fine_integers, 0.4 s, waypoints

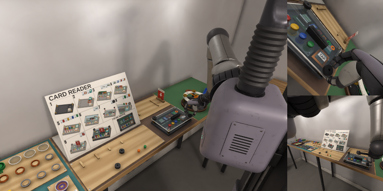R 180 -501 40, 0 0 -100, 87 -49 0, 25, tips 6 21 103, 20 58 106, 5 58 105, -9 36 47. Base. Camera 170 487 724, 25 -82 -52, -94 -32 6
18013,-50140,4020,-27060,-15910,-8,2494,646,2054,10312,2025,5828,10576,485,5788,10519,-890,3588,4663,0,0,0

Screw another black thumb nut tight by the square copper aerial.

17779,-49217,3998,-27108,-15818,0,2869,1180,1844,10437,2025,6028,10576,485,5888,10519,-890,3388,5163,37,45,6
